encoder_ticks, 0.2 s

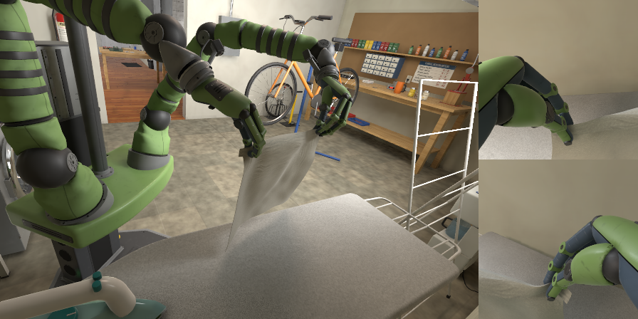R joints 61 -24 66 117 -13 23 55, 565 -183 1170, 36 33 -87, 82 -55 12, 0, tips 13 34 146, 24 47 145, 6 50 144. L joints -30 35 -28 66 43 61 -35, 705 26 1170, -17 -45 -88, -82 55 -12, 2, tips 15 -29 147, 24 -45 144, 7 -47 145. Torso joints 383. Camera 647 -620 1371, -20 86 -46, 95 28 12
2740,1777,2798,3384,1899,2312,2675,0,13,34,146,24,47,145,6,50,144,1706,2442,1728,2799,2542,2737,1651,2,15,-29,147,24,-45,144,7,-47,145,383

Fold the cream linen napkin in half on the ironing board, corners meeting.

2735,1778,2791,3371,1894,2317,2667,0,15,41,146,22,41,142,6,48,143,1702,2435,1731,2797,2542,2729,1657,0,15,-36,146,22,-39,142,6,-44,143,383
